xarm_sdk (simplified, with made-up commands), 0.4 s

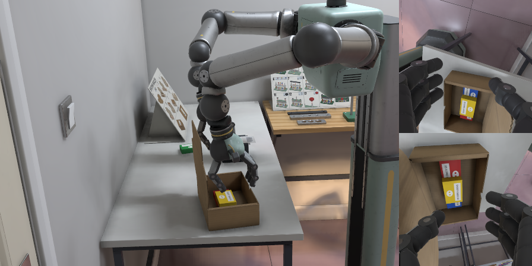R 455 20 1007, -21 34 -92, -98 -12 18, 54, tips 0 -37 145, 23 35 147, 0 35 146, -23 35 147. L 454 341 1010, -22 -4 -97, 97 6 -22, 62, tips 0 41 145, 23 -38 147, 0 -39 147, -23 -38 147. Base. Camera 648 1521 1598, -8 -94 -34, -99 10 -6
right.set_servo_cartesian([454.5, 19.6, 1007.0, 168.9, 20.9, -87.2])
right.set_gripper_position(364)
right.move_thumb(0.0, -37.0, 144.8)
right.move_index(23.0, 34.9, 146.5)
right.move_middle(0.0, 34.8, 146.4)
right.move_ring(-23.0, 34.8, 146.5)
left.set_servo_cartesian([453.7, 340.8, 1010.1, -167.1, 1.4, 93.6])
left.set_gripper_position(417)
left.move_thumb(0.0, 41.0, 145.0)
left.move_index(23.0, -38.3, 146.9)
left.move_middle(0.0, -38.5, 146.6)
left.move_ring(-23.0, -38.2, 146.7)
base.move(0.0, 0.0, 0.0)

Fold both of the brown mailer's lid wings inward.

right.set_servo_cartesian([512.5, -43.5, 1049.9, 158.3, 37.6, -90.1])
right.set_gripper_position(277)
right.move_thumb(0.0, -26.9, 143.5)
right.move_index(23.0, 29.4, 145.6)
right.move_middle(0.0, 30.2, 146.4)
right.move_ring(-23.0, 29.3, 145.5)
left.set_servo_cartesian([524.8, 296.1, 1048.6, -154.8, 3.3, 95.0])
left.set_gripper_position(317)
left.move_thumb(0.0, 34.0, 145.0)
left.move_index(23.0, -29.7, 146.9)
left.move_middle(0.0, -29.9, 146.7)
left.move_ring(-23.0, -29.5, 146.8)
base.move(-0.3, 0.1, 0.1)
